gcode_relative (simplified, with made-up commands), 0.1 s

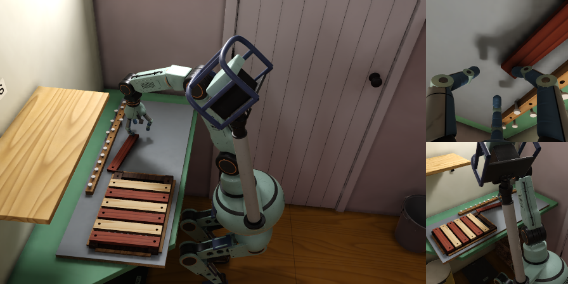R 399 -217 64, -7 -9 -99, 99 -11 -6, 68, tips 0 -43 147, 35 18 147, -38 22 147. Base. Camera 181 1256 1262, -7 -76 -65, -100 3 6

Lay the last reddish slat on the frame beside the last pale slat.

G91 G1 X7.8 Y14.3 Z1.7 A0.6 B-0.5 C-1.4 S69.4
M100 (index) 0.4 1.1 0.0
